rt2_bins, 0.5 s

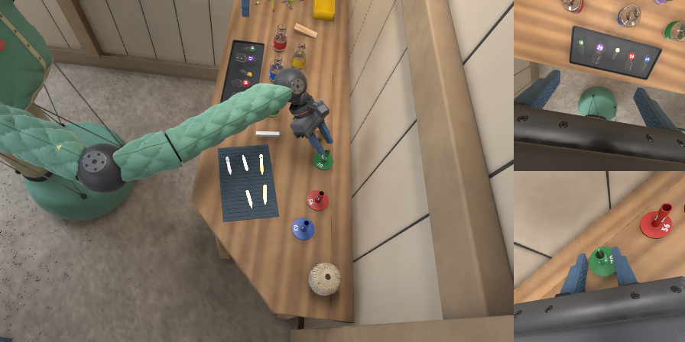R 1141 -183 83, 61 -36 -71, -51 -86 0, 36. L 868 178 255, 0 0 -100, 0 -100 0, 110. Camera 963 -696 880, -1 45 -89, 99 11 5

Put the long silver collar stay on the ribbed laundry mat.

0 133 125 123 128 128 128 255 128 128 128 128 128 128 0
